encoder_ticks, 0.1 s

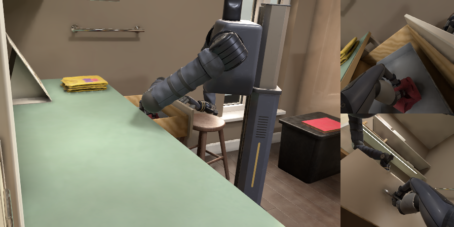R joints 17 71 -114 86 -119 -101 165, 243 -352 69, 77 49 -41, 35 22 91, 0, tips 16 42 123, 22 49 124, 7 45 123, -12 48 122, -28 56 109. L joints 50 -7 -92 85 23 -64 51, 378 -234 58, -1 0 -100, -67 74 0, 5, tips 19 -28 125, 22 -49 125, 8 -47 126, -13 -47 122, -28 -49 109. Torso joints 574. Base. Camera 188 1356 639, 5 -94 -33, -99 -8 6
2245,2859,753,3024,698,894,3923,0,16,42,123,22,49,124,7,45,123,-12,48,122,-28,56,109,2617,1969,1001,3011,2305,1323,2631,5,19,-28,125,22,-49,125,8,-47,126,-13,-47,122,-28,-49,109,574,0,0,2048

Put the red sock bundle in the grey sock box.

2240,2864,750,3028,699,887,3925,0,18,71,108,19,33,116,5,39,120,-11,42,119,-27,51,109,2596,1968,993,2986,2284,1348,2629,0,18,-59,113,19,-32,117,5,-39,121,-13,-48,122,-28,-49,109,574,0,0,2048
